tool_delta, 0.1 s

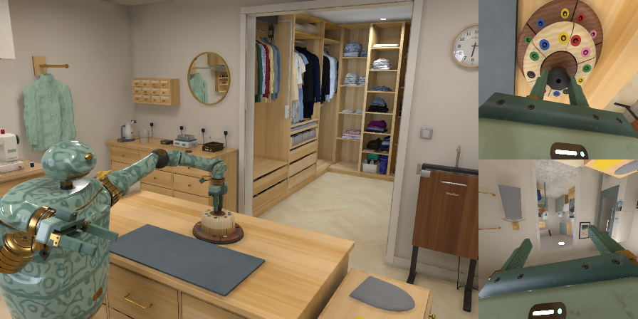R -302 375 764, 95 29 -11, 5 21 98, 110. L -100 671 1767, 0 100 0, 47 0 88, 38. Base. Camera 1671, 0 23 97, 100 -1 0

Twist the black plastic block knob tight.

R500500499 L502501500499500557489 B500500500
